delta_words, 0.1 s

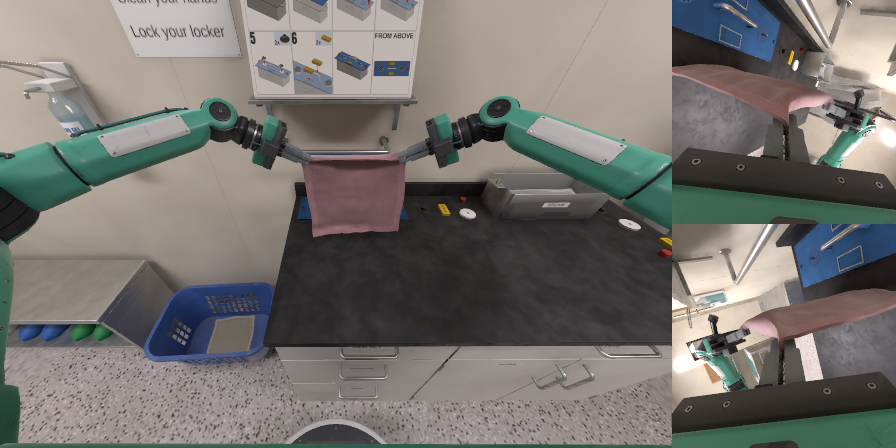R 175 258 555, -84 50 20, 49 87 -10, 3. L -81 262 553, 84 51 18, 50 -86 10, 4. Base. Head 0 41. Camera 539, 0 66 75, 100 0 0

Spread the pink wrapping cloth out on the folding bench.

R left 1 down 18 near 14 ccw 1 open 2 L left 1 down 17 near 14 tipaway 0 open 2 B500500500
